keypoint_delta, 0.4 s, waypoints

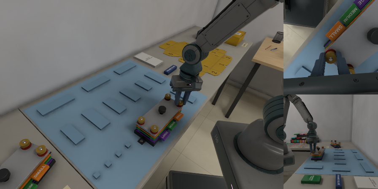R 202 458 527, 0 100 0, -99 0 -16, 23. Base. Camera 543, 5 63 77, 100 -9 0

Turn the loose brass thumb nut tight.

R500500500481500471518500529 B500500500
